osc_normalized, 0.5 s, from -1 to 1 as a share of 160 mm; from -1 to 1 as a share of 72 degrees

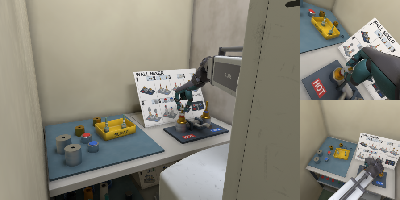R 639 -165 130, 1 0 -100, 90 44 1, 20, tips 15 29 122, 23 63 123, 6 66 123, -8 29 72, -17 31 63. Base. Camera -147 353 433, 88 -39 -28, -40 -92 2

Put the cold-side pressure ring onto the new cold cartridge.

[0.020, -0.225, 0.262, 0.000, 0.000, 0.000, 0.89, 0.000, 0.000, 0.000, 0.000, 0.000, 0.000, 0.000, 0.000, 0.000, 0.000, 0.000, -0.016, 0.001, 0.003, -0.006, 0.000, 0.000, 0.000]
